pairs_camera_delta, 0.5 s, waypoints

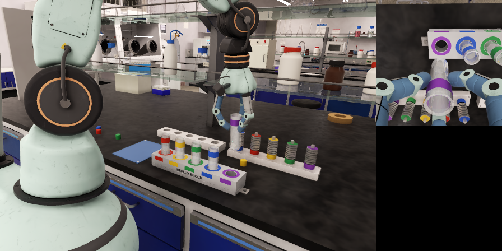R 124 -2 661, 6 92 38, -42 -32 85, 23, tips 0 -20 145, 18 10 145, -16 9 145. Base. Camera 1205, 2 -95 -31

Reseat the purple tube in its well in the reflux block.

position x=+0 y=+0 z=+0 rotation rx=-9.7 ry=-10.3 rz=+29.3 grip=-15 thumb thumb_x=+0 thumb_y=+12 thumb_z=-5 index index_x=-14 index_y=-9 index_z=-8 middle middle_x=+13 middle_y=-7 middle_z=-7
